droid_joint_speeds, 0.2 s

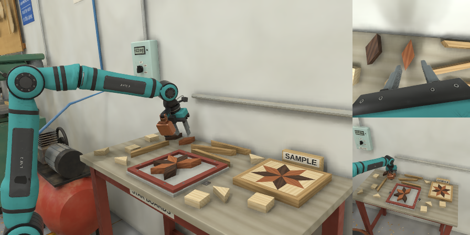R joints -8 6 99 7 55 143, 777 120 916, 32 14 -94, 65 -75 11, 51. Camera 397 -1138 1291, 26 94 -22, 96 -28 -7

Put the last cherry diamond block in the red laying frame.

[-0.04, 0.03, 0.00, 0.02, -0.06, 0.08, 0.53]
